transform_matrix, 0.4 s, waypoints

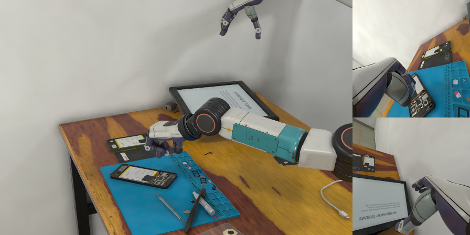R 541 13 274, 0 0 -100, 100 0 0, 93, tips 15 -10 122, 21 103 119, 4 105 123, -13 105 119, -28 101 98. L 604 476 60, 33 -5 -94, -93 13 -33, 0, tips 22 -45 80, 18 -50 119, 6 -37 86, -9 -31 78, -20 -32 71. Camera 44 1599 692, 38 -84 -39, -91 -40 -2
right matrix: 0.000 1.000 -0.001 0.541 1.000 0.000 0.000 0.013 0.000 -0.001 -1.000 0.274; gripper: 0.093; thumb: 0.015 -0.010 0.122; index: 0.021 0.103 0.119; middle: 0.004 0.105 0.123; ring: -0.013 0.105 0.119; little: -0.028 0.101 0.098
left matrix: -0.141 -0.935 0.326 0.604 -0.990 0.133 -0.046 0.476 0.000 -0.330 -0.944 0.060; gripper: 0.000; thumb: 0.022 -0.045 0.080; index: 0.018 -0.050 0.119; middle: 0.006 -0.037 0.086; ring: -0.009 -0.031 0.078; little: -0.020 -0.032 0.071

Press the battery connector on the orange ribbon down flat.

right matrix: 0.000 1.000 0.000 0.541 1.000 0.000 0.000 0.013 0.000 0.000 -1.000 0.274
left matrix: -0.141 -0.895 0.422 0.607 -0.990 0.129 -0.058 0.476 -0.003 -0.426 -0.905 0.031; index: 0.018 -0.049 0.119; little: -0.019 -0.032 0.071
